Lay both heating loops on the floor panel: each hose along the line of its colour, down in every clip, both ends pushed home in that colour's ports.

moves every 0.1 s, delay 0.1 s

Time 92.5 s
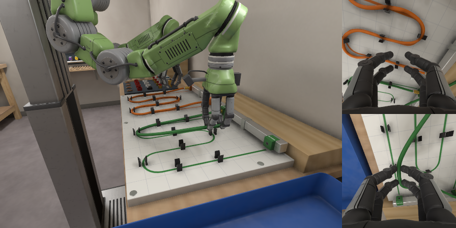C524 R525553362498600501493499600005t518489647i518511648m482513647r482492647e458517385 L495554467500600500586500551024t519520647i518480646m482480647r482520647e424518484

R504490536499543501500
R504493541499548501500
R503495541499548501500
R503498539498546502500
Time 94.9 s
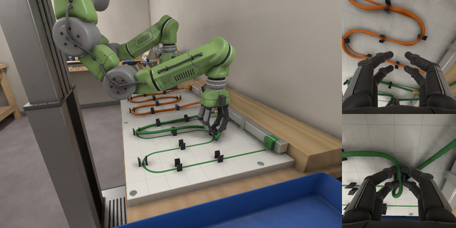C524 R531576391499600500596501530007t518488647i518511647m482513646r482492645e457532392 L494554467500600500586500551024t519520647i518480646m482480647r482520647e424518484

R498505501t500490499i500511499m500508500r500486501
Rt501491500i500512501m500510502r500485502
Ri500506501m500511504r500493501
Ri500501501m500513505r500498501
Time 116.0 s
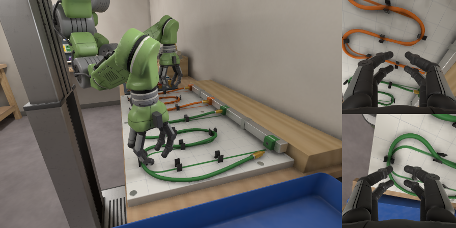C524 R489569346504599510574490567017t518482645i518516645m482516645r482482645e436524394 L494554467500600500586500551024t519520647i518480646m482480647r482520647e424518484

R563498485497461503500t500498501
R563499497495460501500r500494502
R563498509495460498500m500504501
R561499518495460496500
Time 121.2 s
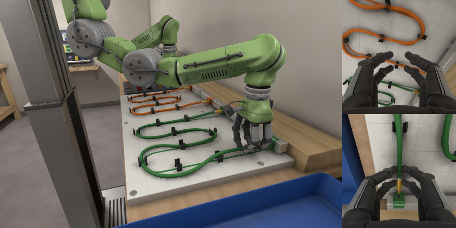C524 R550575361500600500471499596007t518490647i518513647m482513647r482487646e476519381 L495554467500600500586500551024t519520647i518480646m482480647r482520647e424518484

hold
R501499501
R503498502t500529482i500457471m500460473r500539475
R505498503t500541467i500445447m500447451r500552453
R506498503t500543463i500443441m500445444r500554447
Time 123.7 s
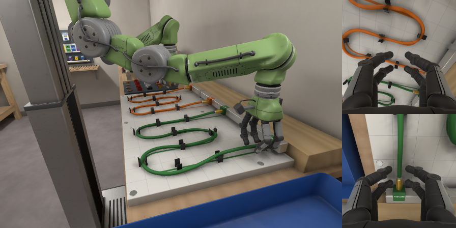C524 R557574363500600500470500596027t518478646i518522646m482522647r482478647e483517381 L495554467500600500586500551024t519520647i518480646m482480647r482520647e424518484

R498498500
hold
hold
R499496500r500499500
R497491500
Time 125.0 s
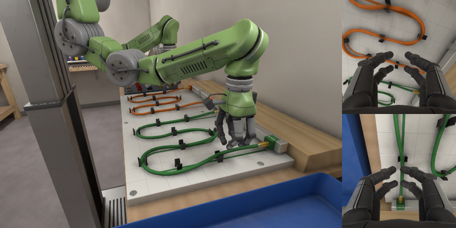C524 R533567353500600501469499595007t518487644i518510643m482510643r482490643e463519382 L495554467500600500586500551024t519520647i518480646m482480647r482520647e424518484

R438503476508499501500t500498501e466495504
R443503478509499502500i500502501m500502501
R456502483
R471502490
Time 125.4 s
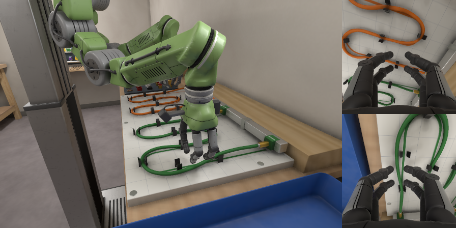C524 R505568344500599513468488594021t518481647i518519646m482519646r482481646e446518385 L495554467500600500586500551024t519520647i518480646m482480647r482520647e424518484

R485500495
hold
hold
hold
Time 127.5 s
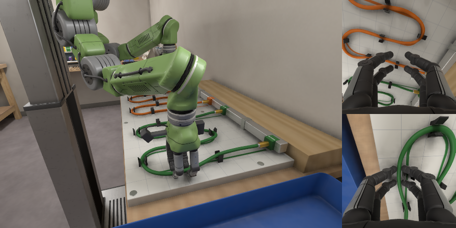C524 R500578342499599511473489596008t518489647i518513647m482512647r482487647e444522386 L495554467500600500586500551024t519520647i518480646m482480647r482520647e424518484

Rt500506500i500492499m500493499r500507499
R498502503t500502499i500494499m500495499r500508499
R498496503502500501500i500496498m500497499r500509499
R498488502502500502500t500508497i500489496m500489496r500510496
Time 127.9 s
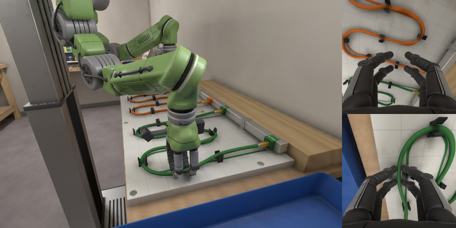C524 R500577342498599512473488596007t518489648i518511649m482512649r482488649e444522386 L495554467500600500586500551024t519520647i518480646m482480647r482520647e424518484

R500482500501500503500t500515493i500480490m500480490r500519490
R499483502501500503500t500521490i500472485m500471484r500527484
R498488506502500503500t500521490i500470484m500470484r500528484
R497492509503501503500
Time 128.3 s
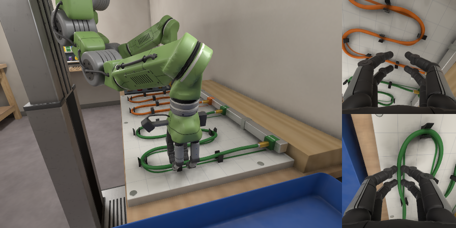C524 R500571343494599513474486596005t518490647i518511648m482511648r482489648e446519385 L495554467500600500586500551024t519520647i518480646m482480647r482520647e424518484

R496495510504501503500
R497498509503501503500
R498503506502500502500
R498508502
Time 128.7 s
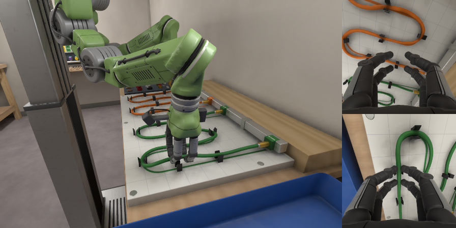C524 R499570346490598518476480595004t518491648i518511648m482511648r482489648e447516385 L495554467500600500586500551024t519520647i518480646m482480647r482520647e424518484

R498512500
R498515500500500501500
R498514501
R499510501i500471484m500471485r500527485
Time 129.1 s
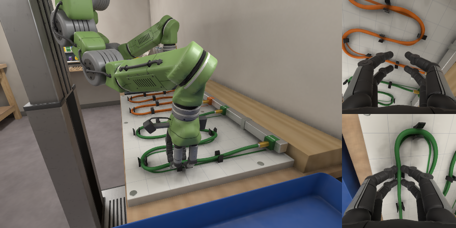C524 R499576346489598519476479595004t518491648i518511648m482511648r482489648e447519384 L495554467500600500586500551024t519520647i518480646m482480647r482520647e424518484

Rt500513493i500480489m500480489r500519489
R498500501t500499497i500496496m500496496r500502496
Rt500490499i500508498m500508499r500491499
Rt500489500i500511499m500511500r500490500
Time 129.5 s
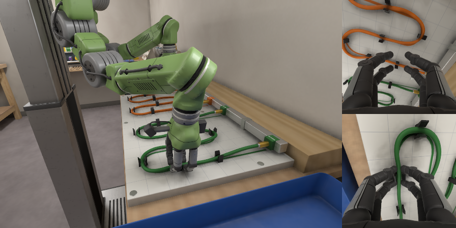C524 R499577346489598518476479595007t518488646i518511647m482512647r482487647e447520385 L495554467500600500586500551024t519520647i518480646m482480647r482520647e424518484

Rt500489500m500511500r500490500
Rt500495500i500506501m500505500
R499499501t500499500i500501500r500493501
R500498501500497500500t500502500
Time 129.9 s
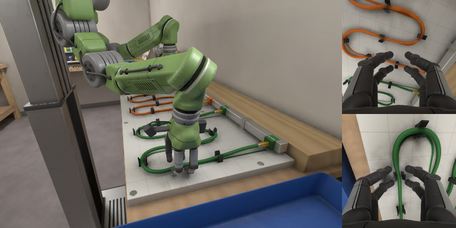C524 R499577346489598518476479595028t518477646i518521647m482521646r482480646e447520385 L495554467500600500586500551024t519520647i518480646m482480647r482520647e424518484

R501497501501494500500
R502493501501492500500r500497501
R502487501501491500500r500500501
R504477501500494500500r500502500
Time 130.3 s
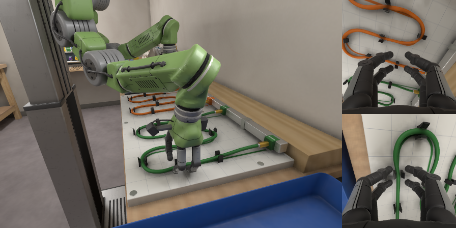C524 R500574347487597518466478592026t518479646i518521646m482521646r482476647e448517384 L495554467500600500586500551024t519520647i518480646m482480647r482520647e424518484

R507470503t500496500i500504500m500503500r500499499
R516466506499501499500t500491500i500509500m500509500r500493499
R524466509498503498500t500489500i500512500m500511500r500490500
R533468512494504495500t500492500i500509500m500509500
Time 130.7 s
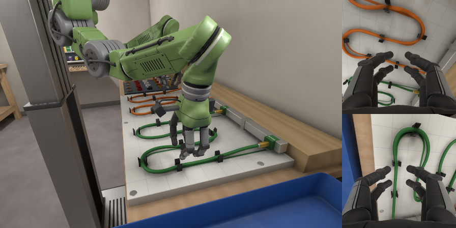C524 R505563348488598517465480591037t518473646i518526647m482526647r482473646e450512383 L495554467500600500586500551024t519520647i518480646m482480647r482520647e424518484

R539470514491505493500
R539472514490506493500
R535474513492506494500
R525481510494504495500
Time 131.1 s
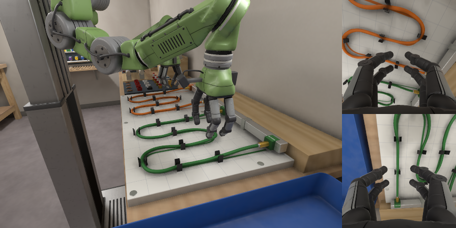C524 R521551353496600505471494596050t518467646i518533647m482533647r482467647e456510383 L495554467500600500586500551024t519520647i518480646m482480647r482520647e424518484

R516487507496502497500
R507493503498501498500
hold
hold
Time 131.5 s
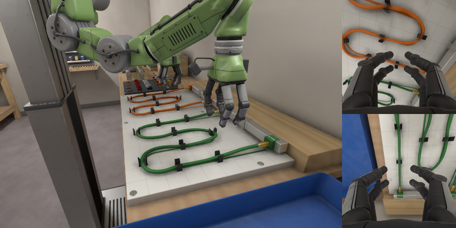C524 R528547355500600500474500597050t518467646i518533647m482533647r482467647e460509383 L495554467500600500586500551024t519520647i518480646m482480647r482520647e424518484

hold
R494501497501504501500t500502500i500497500m500497500r500503500
R488503493501509501500t500505500i500495500m500495500r500505500
R480506486501516502500r500505500
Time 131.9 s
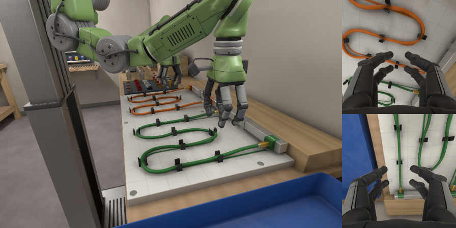C524 R526547354499600501478499597048t518468646i518532647m482532647r482468647e460510383 L495554467500600500586500551024t519520647i518480646m482480647r482520647e424518484

R473508482501522503500t500505500i500495500m500495500r500505500
R470509479501525505500t500505500i500495500m500495500r500505500
R470509479501526505500t500505500i500495500m500495500r500505500
R469509478502526502500t500505500i500495500m500495500r500505500
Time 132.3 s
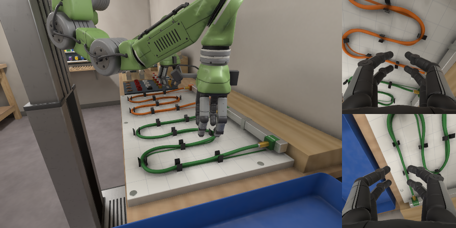C524 R514551345495600504514497599033t518476646i518525647m482525647r482475647e455511382 L495554467500600500586500551024t519520647i518480646m482480647r482520647e424518484

R468510478503526497500t500505500i500495500m500495500r500505500
R469509479499525496500t500505500i500495500m500495500r500505500
R469509481496522498500t500505500i500495500m500495500r500505500
R473508487496510500500t500505500i500495500m500495500r500505500
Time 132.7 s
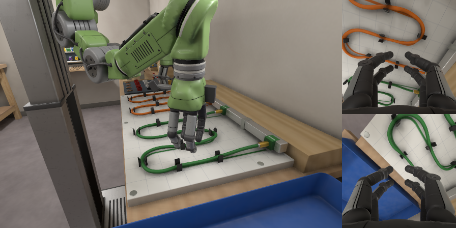C524 R501555337500600504547496588022t518482646i518520647m482519647r482481647e448518383 L495554467500600500586500551024t519520647i518480646m482480647r482520647e424518484

R477508494497496500500t500504500i500495500m500495500r500505500
R481508502498478499500t500504500i500495500m500495500r500505500
R483507508499466499500t500504500i500495500m500495500r500505500
R485506511500460499500t500504500i500495500m500495500r500505500
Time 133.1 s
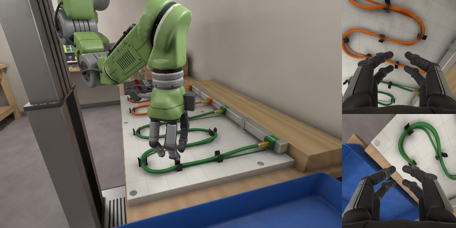C524 R494559336501600502531498595012t518487646i518515647m482514647r482486647e443520386 L495554467500600500586500551024t519520647i518480646m482480647r482520647e424518484

R486506511501459499500t500504500i500495500m500495500r500505500
R485507510501459498500t500504500i500495500m500495500r500506500
R485507510501459497500t500504500i500495500m500495500r500506500
R485507511500459497500t500504500i500495500m500495500r500505500
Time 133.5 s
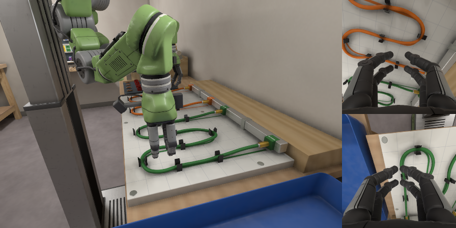C524 R488562341502600504466497594000t518492646i518508647m482508647r482493647e436519394 L495554467500600500586500551024t519520647i518480646m482480647r482520647e424518484

R485507511499459497500t500502499i500496498m500496498r500504498
R485507511499459497500t500508496i500488494m500488494r500512494
R486507511499460498500t500509496i500487494m500487494r500514493
R486507511498459498500t500504499i500495498m500494498r500506498e488499514
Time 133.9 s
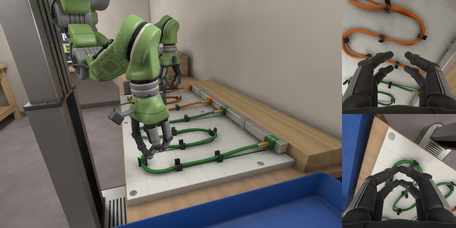C524 R482565346504600505419500559000t518494646i518506646m482506646r482495646e431517400 L495554467500600500586500551024t519520647i518480646m482480647r482520647e424518484

R485507510498459498500t500503499m500495498e489504514
R485507510498459498500t500502499r500505498
R486507510498461499500m500495498
R488509509498466499500i500496498
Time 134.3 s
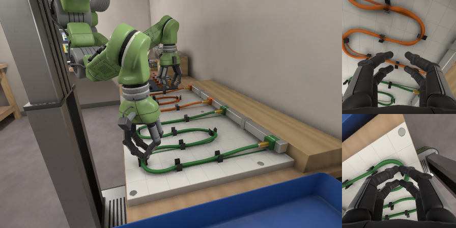C524 R477568349504600504401504511000t518494646i518506646m482507647r482494647e427518405 L495554467500600500586500551024t519520647i518480646m482480647r482520647e424518484

R491513507499474499500
R494516504499484500500
R497517502499492500500
R499510501500496500500m500496498
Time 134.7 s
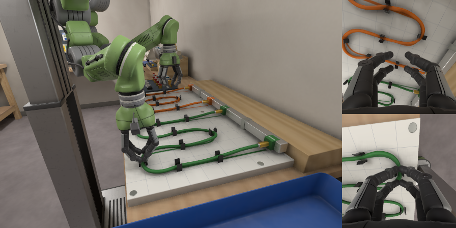C524 R474574352503600503403504478000t518494646i518506646m482507647r482494647e424517410 L495554467500600500586500551024t519520647i518480646m482480647r482520647e424518484

R500499499500497500500r500505498
R500486498
R500476497t500502499r500504498
R502471493499500501500t500498499i500501499m500501498r500499498
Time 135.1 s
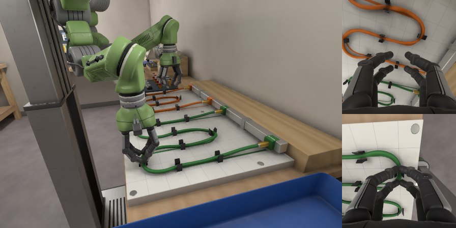C524 R474571351503600503403504475000t518494646i518506646m482507646r482494647e424517409 L495554467500600500586500551024t519520647i518480646m482480647r482520647e424518484

R503471489498500502500t500490500i500510500m500509500r500490500
R504472487498500502500t500485500i500515500m500515500r500484500
R504473486i500514501m500514501r500485501
R504473486499500501500
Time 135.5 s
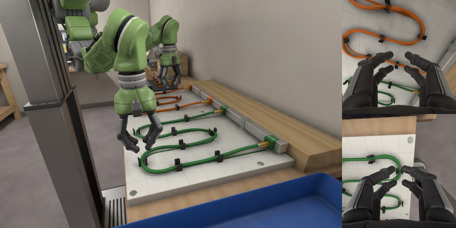C524 R476560347501600501403501475018t518482646i518516646m482517646r482484646e427513406 L495554467500600500586500551024t519520647i518480646m482480647r482520647e424518484

R504474486m500503500r500496500
R503480490i500501500r500499500
R501486493
R500493497t500501500r500501500
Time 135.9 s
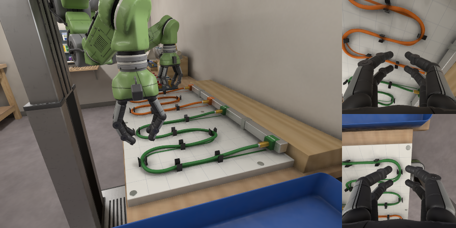C524 R477550342500600500403500475028t518478646i518522646m482522646r482478647e431508401 L495554467500600500586500551024t519520647i518480646m482480647r482520647e424518484

R500497499i500499500m500499500
Re505518494
hold
hold
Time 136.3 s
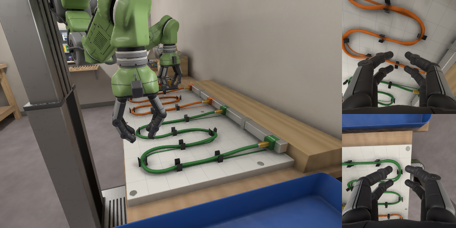C524 R477549341500600500403500475026t518479646i518521646m482521646r482479647e432507400 L495554467500600500586500551024t519520647i518480646m482480647r482520647e424518484

hold
hold
hold
hold
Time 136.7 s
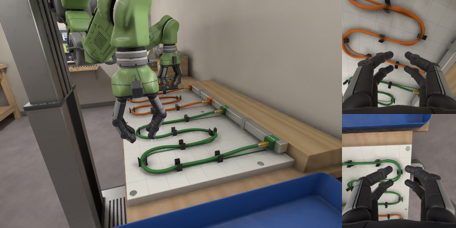C524 R477549341500600500403500475026t518479646i518521646m482521646r482479647e432507400 L495554467500600500586500551024t519520647i518480646m482480647r482520647e424518484

done
